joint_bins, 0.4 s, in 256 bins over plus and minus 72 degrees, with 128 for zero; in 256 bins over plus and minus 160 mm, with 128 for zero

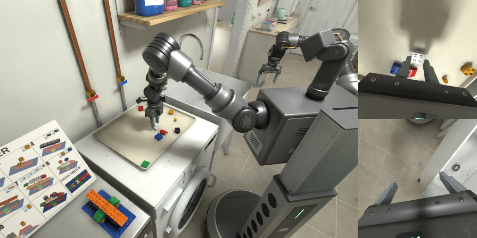R joints 120 16 -117 86 -75 30 157, 576 -173 142, 0 0 -100, 0 100 0, 110. L joints -18 131 -25 114 -34 19 -4, 342 587 48, 0 0 -100, 81 -59 0, 33. Torso joints 648. Base. Camera -461 598 733, 76 -14 -63, -15 -99 3

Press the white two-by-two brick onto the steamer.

128 128 128 128 128 128 128 255 126 126 129 128 128 126 128 76 128 128 128 128
